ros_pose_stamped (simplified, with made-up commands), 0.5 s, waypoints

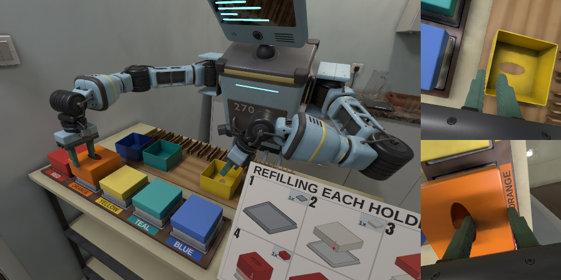R 627 -444 915, 2 -2 -100, 100 0 2, 47. L 442 12 934, 0 -43 -90, -100 -2 1, 16. Base. Camera 941 194 1339, -79 -38 -49, -46 88 5
right_pose: {position: {x: 0.6272, y: -0.4436, z: 0.9152}, orientation: {x: 0.706, y: 0.708, z: 0.000, w: 0.015}}
right_gripper: {position: 0.0467}
left_pose: {position: {x: 0.4420, y: 0.0119, z: 0.9338}, orientation: {x: 0.696, y: -0.683, z: 0.156, w: 0.158}}
left_gripper: {position: 0.0164}
base: {forward: 0.0000, left: 0.0000, turn_left: 0.000}

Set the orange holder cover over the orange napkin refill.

right_pose: {position: {x: 0.6251, y: -0.4420, z: 0.8976}, orientation: {x: 0.706, y: 0.708, z: 0.002, w: 0.032}}
right_gripper: {position: 0.0409}
left_pose: {position: {x: 0.4419, y: 0.0119, z: 0.9338}, orientation: {x: 0.696, y: -0.683, z: 0.156, w: 0.158}}
base: {forward: 0.0001, left: -0.0001, turn_left: 0.000}
